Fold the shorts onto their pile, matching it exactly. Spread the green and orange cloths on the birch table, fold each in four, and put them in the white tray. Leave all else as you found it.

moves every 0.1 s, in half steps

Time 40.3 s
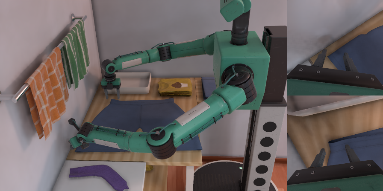C532 R443756658500600500599500490061e528699697 L408757549458574552577500563052e513698478

R504524499 L505518498
R504524499 L503516499
R503524499 L503514499
R503524499 L503514497
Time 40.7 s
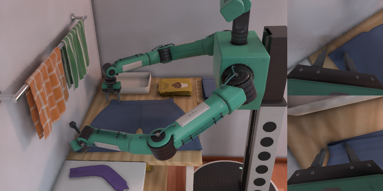C532 R443762658500600500599500490061e528702696 L408761548458574552577500563052e513700479

R504524499 L505516498
R504522499e498504493 L504514499
R504520499 L503510499
hold
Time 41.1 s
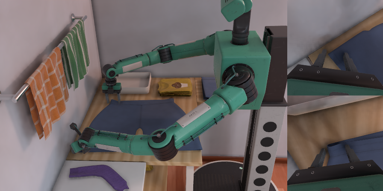C532 R443763658501600500599499490061e528701695 L408763548457574552577500564052e514702479

hold
R503512499 L502506501
R503504499501500503493 L502502501496500499494
hold
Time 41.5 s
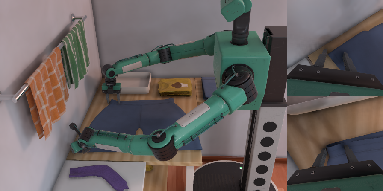C532 R443763657501600500599499490054e527701695 L408763548458574552577499563046e514702479

R502504501 L503502499497502501500
hold
hold
hold
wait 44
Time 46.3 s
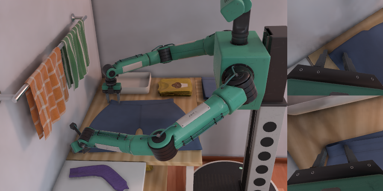C532 R443763657501600500599499490054e528702695 L408763548458574552578499563046e514702479

R502504501499500502493 L501502498498500499492
hold
L501502498497500501490
hold
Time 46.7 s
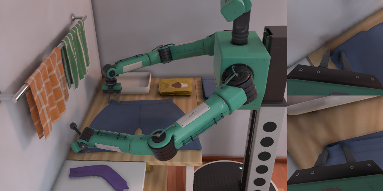C532 R443763657501600500599499490047e528702696 L408763548458574552578500563031e514702479

L501502498499500502509
hold
hold
L502502501498500499500
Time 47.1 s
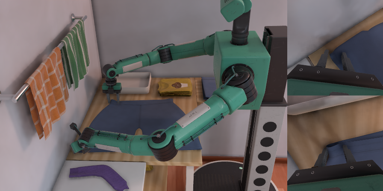C532 R443763657501600500599499490047e528702696 L408763548458574553578500563040e514702479

R501504503499500502490 L502502501498500499494
R499504502499500502490
hold
R501504503502500501503
R502504501502500501495 L501502498498500499492
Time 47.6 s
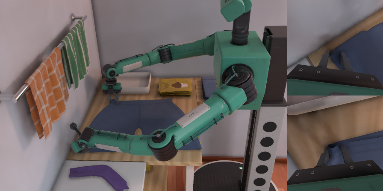C532 R443763657501600499599499490039e528702696 L408763548458574552578500563034e514702479

hold
hold
hold
R501504503499500502492 L501502498499498502495
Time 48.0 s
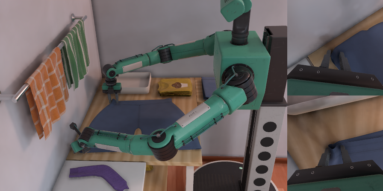C532 R443763657501600500599499490033e528702695 L408763548458574552578499563027e514702479

hold
hold
R501504503502500501500 L501502498498500499500
R501504503502500501493 L501502498498500499494
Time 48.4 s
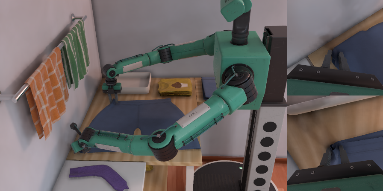C532 R443763657500600499599500490025e528702696 L409763548458574552577500563022e514702479

hold
hold
hold
R499504502500500500493 L499502497497500501493
hold
